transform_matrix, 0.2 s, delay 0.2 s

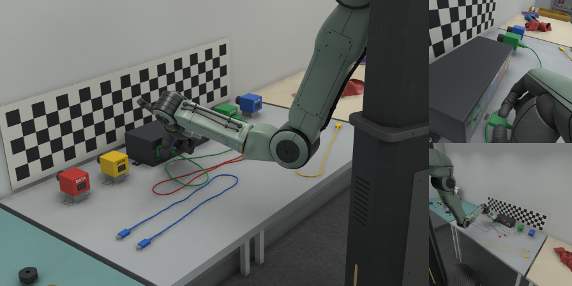R 605 239 38, 36 21 -91, 45 -89 -3, 4, tips 22 39 128, 25 70 131, 8 55 75, -14 51 68. Base. Camera -908 787 744, 84 -38 -39, -43 -90 -3
matrix: 0.819 0.446 0.361 0.605 0.395 -0.894 0.209 0.239 0.416 -0.029 -0.909 0.038; gripper: 0.004; thumb: 0.022 0.039 0.128; index: 0.025 0.070 0.131; middle: 0.008 0.055 0.075; ring: -0.014 0.051 0.068
base: 0.000 0.000 0.000

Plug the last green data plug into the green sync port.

matrix: 0.818 0.446 0.363 0.617 0.395 -0.894 0.210 0.244 0.419 -0.029 -0.908 0.038; gripper: 0.000; thumb: 0.023 0.044 0.126; index: 0.026 0.064 0.128; middle: 0.008 0.054 0.076; ring: -0.014 0.052 0.067
